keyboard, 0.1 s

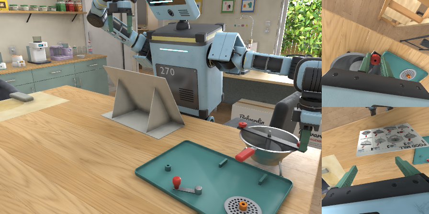R -189 56 1186, 0 100 0, 80 0 -60, 110. L 446 376 680, 0 100 0, -44 0 -90, 27. Base. Camera 498, 0 35 94, 100 0 0

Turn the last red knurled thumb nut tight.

L> e1 x8
